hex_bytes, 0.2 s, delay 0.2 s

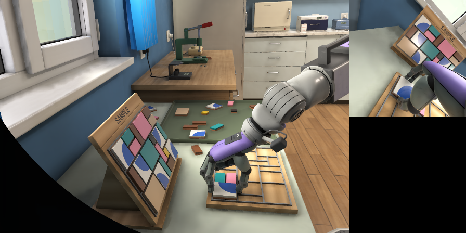R 95 392 616, -2 100 3, -98 -3 17, 46, tips 15 15 122, 24 77 123, 6 77 123, -8 28 65, -17 31 57. Base. Camera 1205, -1 33 94, 100 4 0

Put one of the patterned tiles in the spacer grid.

7FB8018077FF820802A9A8127DB80E80281480E804818810800800800800800800800800800
